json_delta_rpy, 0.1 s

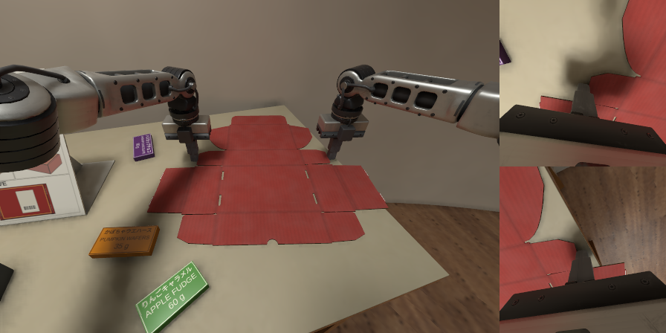R 533 -329 15, 0 -2 -100, -15 -99 2, 0. L 592 69 15, 0 2 -100, -14 -99 -2, 0. Base. Head -10 42. Camera 123 -14 378, 73 -13 -67, -17 -99 0

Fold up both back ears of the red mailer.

{"right": {"position": {"x": -0.1, "y": 2.2, "z": 6.1}}, "left": {"position": {"x": -0.6, "y": -1.5, "z": 6.8}}}
